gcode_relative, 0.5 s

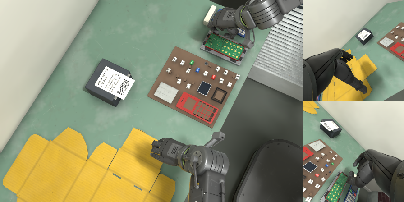R 523 -204 1001, 0 0 -100, 100 3 0, 8, tips 14 25 91, 15 54 92, 5 37 63, -8 34 55, -18 33 50. L 484 176 1011, 0 0 -100, -100 0 0, 81, tips 13 10 103, 18 -89 104, 3 -90 105, -11 -90 102, -24 -88 86. Camera 378 309 2010, 22 -22 -95, -88 -47 -9

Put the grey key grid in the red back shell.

T1 G91 G1 X14.5 Y-7.9 Z-57.3 A-0.1 B0.4 C-1.1 S8.0
